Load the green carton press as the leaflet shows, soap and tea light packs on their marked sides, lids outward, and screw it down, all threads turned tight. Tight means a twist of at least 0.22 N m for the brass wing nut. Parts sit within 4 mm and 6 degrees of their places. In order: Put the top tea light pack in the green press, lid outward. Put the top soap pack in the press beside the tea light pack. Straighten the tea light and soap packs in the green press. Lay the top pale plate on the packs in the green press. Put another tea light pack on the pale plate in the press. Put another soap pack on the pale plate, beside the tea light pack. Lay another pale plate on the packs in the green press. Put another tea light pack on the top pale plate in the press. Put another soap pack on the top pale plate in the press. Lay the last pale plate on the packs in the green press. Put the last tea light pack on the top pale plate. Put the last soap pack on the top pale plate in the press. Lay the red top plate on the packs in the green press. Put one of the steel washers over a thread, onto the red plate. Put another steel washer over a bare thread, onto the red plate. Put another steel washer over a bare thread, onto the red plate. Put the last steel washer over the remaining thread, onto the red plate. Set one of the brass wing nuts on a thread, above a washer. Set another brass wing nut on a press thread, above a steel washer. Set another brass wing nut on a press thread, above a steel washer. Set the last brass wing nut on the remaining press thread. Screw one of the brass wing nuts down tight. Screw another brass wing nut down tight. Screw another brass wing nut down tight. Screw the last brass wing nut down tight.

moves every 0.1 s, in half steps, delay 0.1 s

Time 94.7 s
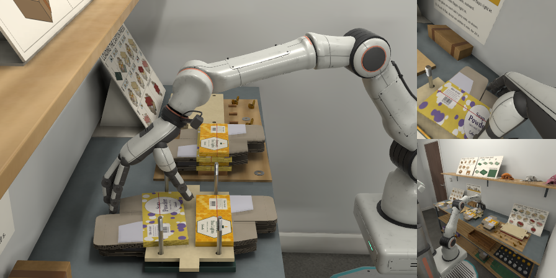C525 R468672538511599491402510485136t521479673i529652675m506652676r482653671l460650644e593594580

R521498503
R519498501
R511498501
R504498501i501499500
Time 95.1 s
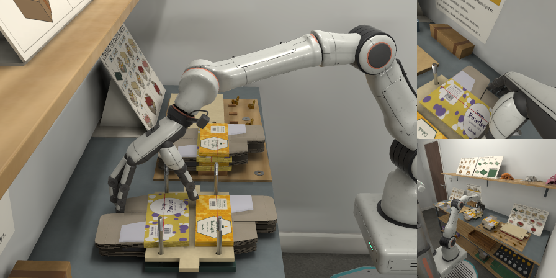C525 R472671538511599491402510485136t521481674i529652675m505652676r482653671l460650644e597592581

hold
hold
hold
R507498502
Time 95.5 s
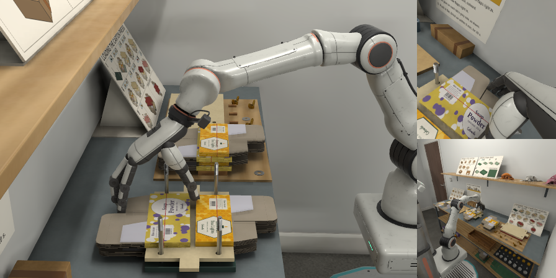C525 R472671538511599491402510485136t521481674i530651675m505652676r482653671l460650644e596592581

R509498502
R511498501
R511498501
hold
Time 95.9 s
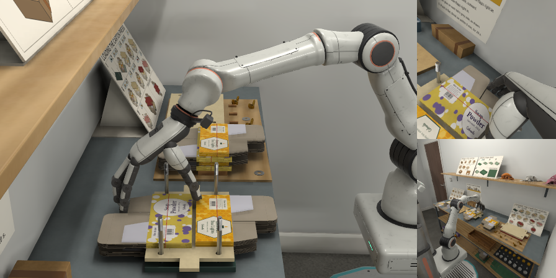C525 R474671538511599491402510485136t521481674i530652675m505652676r482653671l460650644e598591581

hold
hold
R498474500
R494444501
R497414503
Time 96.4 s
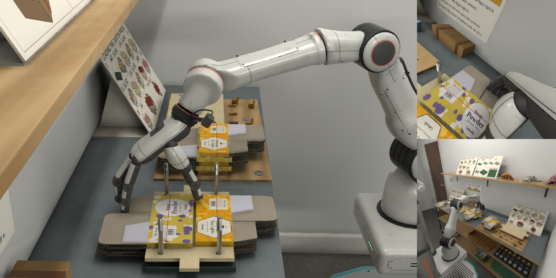C525 R473668538511599491402510485136t521481674i530651675m505652676r482653671l460650644e598591581

R500404502500498498500
R500414502
R500436502
R502470501500500500500
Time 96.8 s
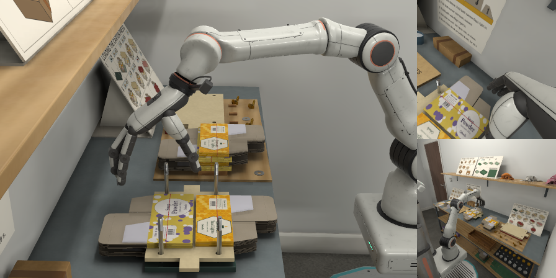C525 R473649538511599491402510484136t521481674i530651675m505652676r482653671l460650644e597591581

hold
R502498501
hold
R501498506t500497498i500504498m500504499r500503498l500503498
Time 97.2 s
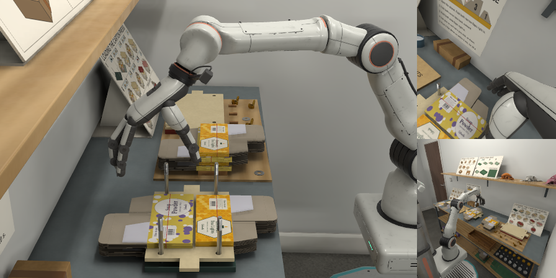C525 R473647538511599491402510484136t521481674i530651675m505652676r482653671l460650644e597591581

R505498530t500491495i500509495m500509495r500509494l500507495
R508498558500502502500t500487492i500514491m500511492r501511492l500510492
R511498584500504502500t500483491i499515489m500515489r501514489l499514489
R514500597t498487493i499511491m500510491r501508493l499511491
